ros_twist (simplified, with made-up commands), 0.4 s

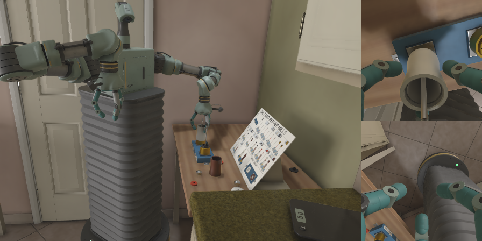R 299 -329 325, 0 0 -100, -95 31 0, 43, tips 0 -30 147, 26 14 146, -26 15 146. L 358 240 120, 0 0 -100, 82 -58 0, 58, tips 0 37 146, 30 -18 146, -33 -19 146. Base. Camera 975 -903 605, -52 79 -33, 82 56 4

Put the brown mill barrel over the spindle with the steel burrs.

right_twist: {linear: {x: 0.000, y: 0.000, z: 0.000}, angular: {x: 0.00, y: 0.00, z: 0.00}}
right_gripper: {position: 0.043}
right_thumb: {thumb_x: 0.000, thumb_y: 0.000, thumb_z: 0.000}
right_index: {index_x: 0.000, index_y: 0.000, index_z: 0.000}
right_middle: {middle_x: 0.000, middle_y: 0.000, middle_z: 0.000}
left_twist: {linear: {x: 0.000, y: -0.001, z: 0.032}, angular: {x: 0.00, y: 0.00, z: 0.00}}
left_gripper: {position: 0.062}
left_thumb: {thumb_x: 0.000, thumb_y: 0.000, thumb_z: 0.000}
left_index: {index_x: 0.003, index_y: 0.001, index_z: 0.000}
left_middle: {middle_x: 0.000, middle_y: 0.000, middle_z: 0.000}
cmd_vel: {linear: {x: 0.000, y: 0.000}, angular: {z: 0.000}}
